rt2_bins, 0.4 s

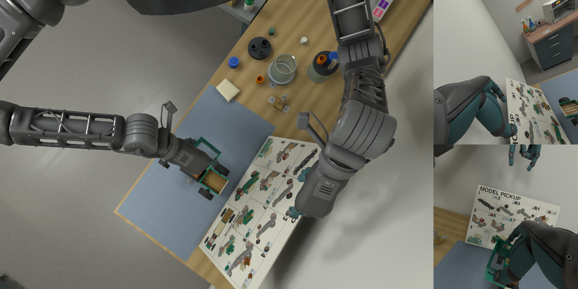R 370 -95 229, -18 27 -94, 85 52 -1, 43, tips 16 7 125, 15 87 126, 6 45 63, -10 43 56. L 537 67 406, 0 0 -100, -82 57 0, 35, tips 15 -12 124, 15 -81 125, 7 -44 74, -10 -40 66. Base. Camera 492 -100 1040, -16 5 -99, 28 96 1

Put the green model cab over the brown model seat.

0 143 98 116 131 129 151 181 128 128 128 128 128 128 128 128 128 128 128 128 128 128 128 128 128 128 161 128 128 128 128 128 128 128 128 128 128 128 128 128 128 128
